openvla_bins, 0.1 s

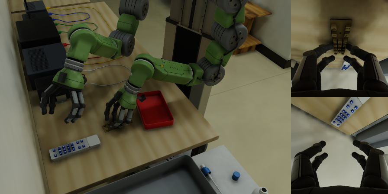R -275 56 836, -29 96 3, 92 29 -27, 69, tips 19 -43 146, 18 42 146, -18 43 146, -18 -42 146. L -125 95 1017, -47 80 37, 50 59 -63, 29, tips 19 23 146, 18 -22 146, -18 -20 145, -18 19 145. Base. Camera 1555, 4 -75 -66

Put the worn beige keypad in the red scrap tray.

128 128 128 128 128 128 140 128 128 128 128 128 128 128 128 128 128 128 128 128 128 128 128 128 128 29 128 129 128 128 127 128 128 127 128 128 129 128 128 128 128
